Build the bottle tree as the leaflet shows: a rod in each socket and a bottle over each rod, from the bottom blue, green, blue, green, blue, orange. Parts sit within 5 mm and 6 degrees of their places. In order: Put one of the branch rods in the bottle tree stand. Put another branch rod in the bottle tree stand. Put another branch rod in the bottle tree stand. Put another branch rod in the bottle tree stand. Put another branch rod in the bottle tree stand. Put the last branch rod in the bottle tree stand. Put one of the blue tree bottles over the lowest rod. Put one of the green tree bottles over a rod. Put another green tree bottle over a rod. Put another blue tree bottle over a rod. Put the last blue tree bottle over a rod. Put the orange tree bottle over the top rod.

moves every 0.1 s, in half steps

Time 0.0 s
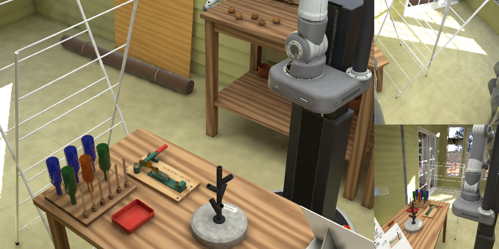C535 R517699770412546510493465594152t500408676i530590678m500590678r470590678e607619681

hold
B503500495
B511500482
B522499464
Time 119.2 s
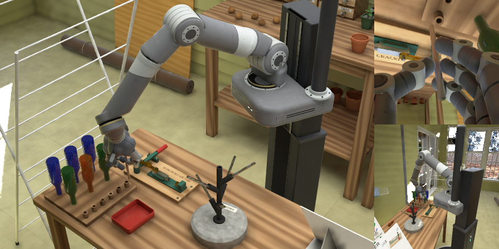C535 R439804631505591541406490533004t500486675i530505676m500513678r470504676e497665619

R572442457500474500500
R575444455500472500500
R575444455500474500500
R574444456502474501500
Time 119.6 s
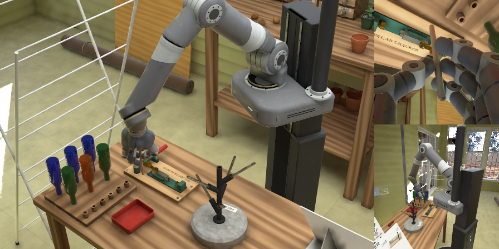C535 R455791622496592540402490514004t500486675i530505676m500513678r470504676e514650617

R575446455502474501500
R575446455501474498500
R574444456501474498500
R574444456500474500500
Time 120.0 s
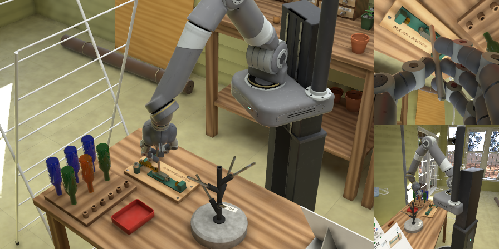C535 R472779611487591538401489493004t500486675i530505676m500513678r470504676e530638620

R576446457502474501500
R576446457502474501500
R573446454500474500500
R572444456501474498500
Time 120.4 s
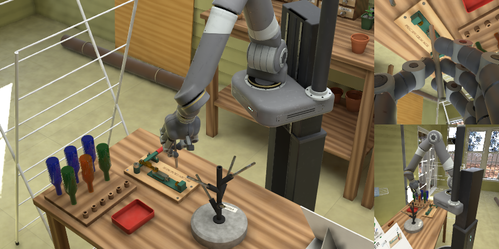C535 R488767601478591535405487473004t500486675i530505676m500513678r470504676e545629627

R574444456503474499500
R575446455502474501500
R574446456500474500500
R574446456500474500500
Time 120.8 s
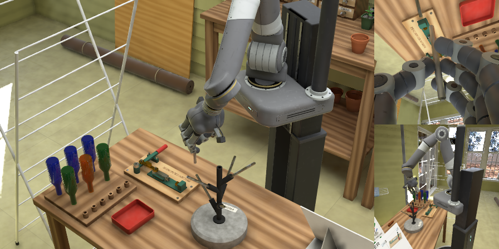C535 R504754591471591530412487454004t500486675i530505676m500513678r470504676e556624636

R574446456500474500500
R572448457500474500500m500491497
R564456461502478501500
R542490475503486499500
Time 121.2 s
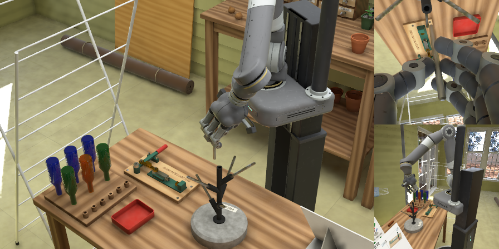C535 R520743582464591523423486437004t500486675i530505676m500513678r470504676e562622643

R518522488501494498500
R504524495
hold
hold
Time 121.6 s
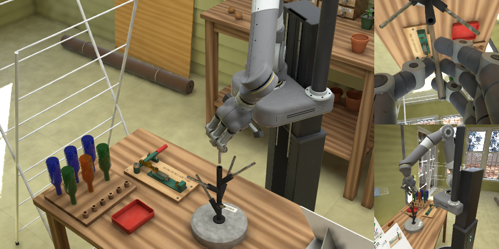C535 R522746580464591523425487435004t500486675i530505676m500513678r470504676e562622641

R499500502
hold
R500504500
R500508500
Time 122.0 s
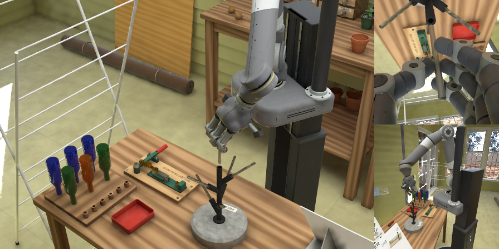C535 R522747580464591523425487435004t500486675i530505676m500513678r470504676e562622640

R500512500t500505499m500490496
R498512499
R500510500
R500510500
